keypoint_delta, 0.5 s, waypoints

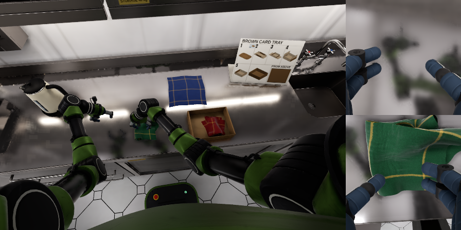R -184 865 394, 0 100 -1, 99 0 12, 47, tips 0 -33 145, 12 31 146, -12 31 146. L -407 825 436, -3 98 17, 98 0 18, 57, tips 0 38 145, 12 -37 146, -12 -36 146. Base. Camera 927, 0 88 48, 100 0 0

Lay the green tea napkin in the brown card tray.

R494544499t500500500i500500500m500500500 L500500500505500501496500499t500500500i500500500m500500500 B500500500
